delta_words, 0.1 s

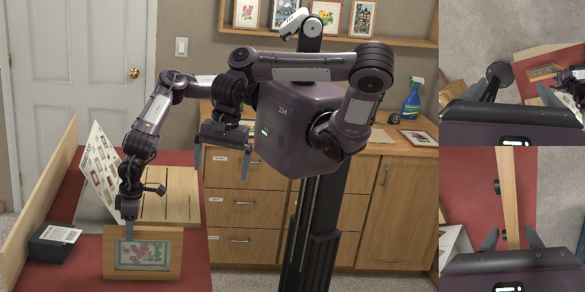R -189 846 1217, 0 100 0, 7 0 -100, 56. L 53 550 1080, 0 100 0, -96 0 29, 110. Base. Camera 1020, 4 41 91, 100 -9 0

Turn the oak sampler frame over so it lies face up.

R right 4 away 1 tipaway 0 L right 0 tipaway 0 B500500500
